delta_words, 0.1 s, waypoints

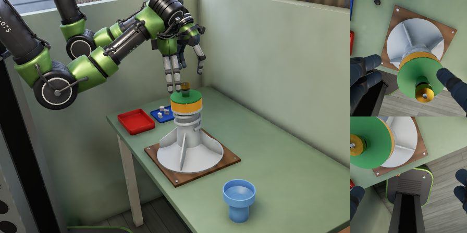R -47 405 997, 1 100 0, 16 0 -99, 115, tips 0 -66 146, 12 66 147, -12 66 147. L 18 429 1154, 0 100 0, 67 0 -74, 69, tips 0 45 146, 12 -42 147, -12 -41 147. Base. Camera 759, -4 47 88, 100 8 0

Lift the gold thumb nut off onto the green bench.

R left 27 up 4 near 14 cw 6 tipleft 1 close 2t500499499i500501499m500501499 L left 14 up 4 near 44 cw 19 close 20t500489500i500512500m500512500 B500500500
